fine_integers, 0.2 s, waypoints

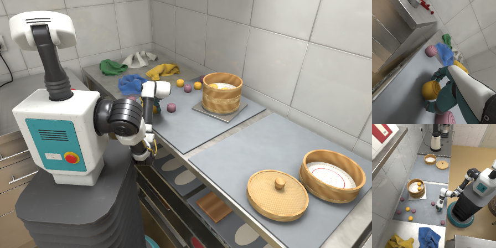R 517 -173 37, 27 -8 -96, 72 68 14, 59, tips 15 10 124, 24 84 126, 6 84 125, -10 41 66, -22 39 59. Base. Camera -637 -423 759, 81 6 -58, 8 -100 1
51740,-17321,3679,11481,26194,468,5890,1507,980,12398,2392,8376,12568,642,8364,12501,-1015,4051,6576,-2160,3881,5938,0,0,0

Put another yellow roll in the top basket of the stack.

51819,-17294,3513,11479,26194,469,4861,1507,1580,12398,2391,7976,12468,642,7864,12501,-1021,4050,6534,-2132,3885,5942,-9,9,0
